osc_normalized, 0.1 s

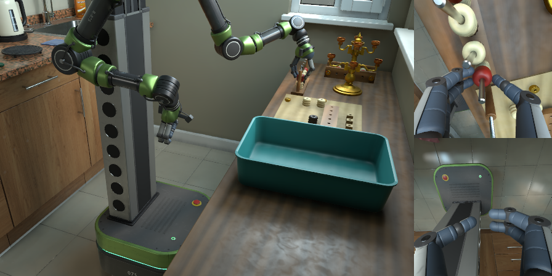R 142 -146 743, -13 -1 -99, 6 -100 1, 19, tips 0 -19 130, 12 18 131, -12 17 130. L 518 540 844, 0 0 -100, 93 -38 0, 31, tips 0 24 145, 12 -24 146, -12 -23 147. Base. Camera 680 -1215 1376, -30 83 -46, 94 35 3

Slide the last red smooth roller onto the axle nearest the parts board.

[0.000, 0.000, 0.000, 0.000, 0.000, 0.000, 0.69, 0.000, 0.000, 0.000, 0.000, 0.000, 0.000, 0.000, 0.000, 0.000, 0.003, -0.002, 0.108, 0.000, 0.000, -0.028, 0.26, 0.000, 0.049, 0.000, 0.000, -0.042, 0.000, 0.000, -0.048, 0.000, 0.000, 0.000, 0.000]
